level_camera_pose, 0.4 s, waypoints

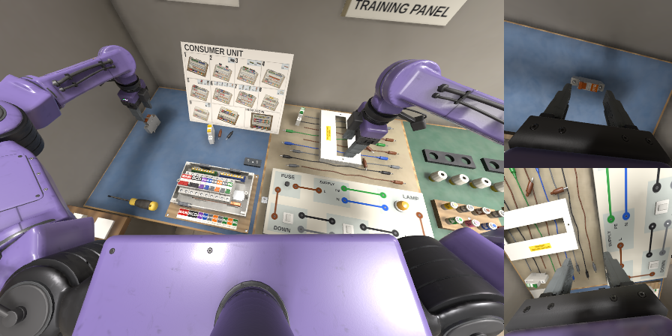R 297 429 290, 0 100 0, -19 0 -98, 57. L -439 511 506, -20 98 3, 15 0 99, 60. Base. Head 0 64. Camera 619, 0 90 44, 100 0 0
R574607323500600500481500402057 L390628376480598503515500599060 B500500500 E500500

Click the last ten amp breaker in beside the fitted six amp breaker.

R574607322 L390638376480598504519500598060
